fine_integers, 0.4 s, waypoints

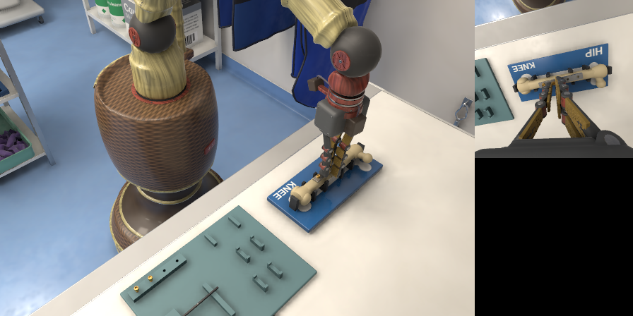R 634 -196 78, 0 0 -100, 46 89 0, 7. Base. Camera 757 -825 730, -34 61 -72, 88 48 0
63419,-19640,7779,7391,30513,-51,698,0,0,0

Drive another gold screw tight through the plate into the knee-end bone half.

63412,-19629,7811,7643,30414,-126,2198,-20,3,-1
